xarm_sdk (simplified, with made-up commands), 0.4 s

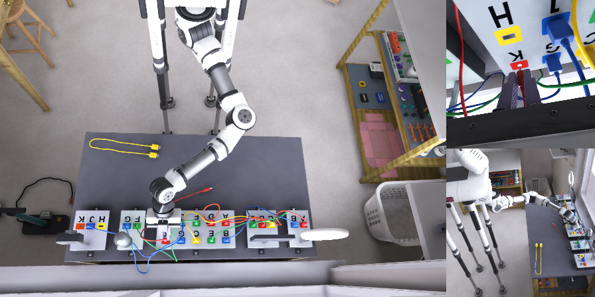R 913 -131 860, 53 -3 -85, 6 100 1, 12. Base. Camera 1049 -52 1980, -38 13 -92, 8 99 10
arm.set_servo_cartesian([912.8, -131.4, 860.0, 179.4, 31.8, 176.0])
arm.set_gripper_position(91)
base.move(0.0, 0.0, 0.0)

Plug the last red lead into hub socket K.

arm.set_servo_cartesian([913.1, -131.0, 845.2, 179.4, 31.8, 176.0])
arm.set_gripper_position(0)
